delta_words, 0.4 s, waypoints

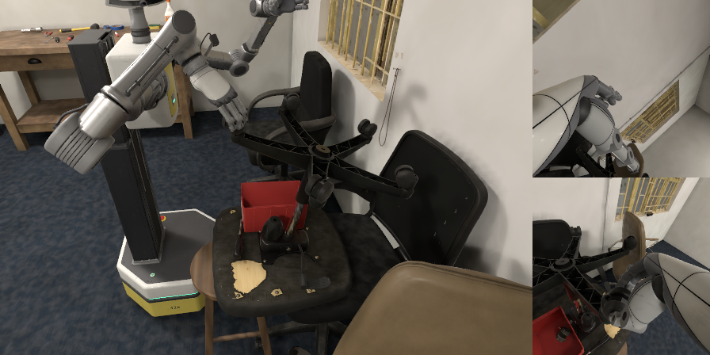R -87 395 829, 24 94 24, 59 5 -81, 42, tips 14 22 134, 25 79 135, 7 80 135, -11 80 131. L 76 195 1356, 0 -2 -100, -98 21 0, 104, tips 9 10 133, 25 -112 135, 7 -113 135, -11 -113 131. Camera 1545, 0 58 82, 100 0 0

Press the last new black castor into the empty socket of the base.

R left 2 down 13 away 1 tipaway 0 close 15t504539487i499478494m500487496r500494499 L right 1 down 1 away 1
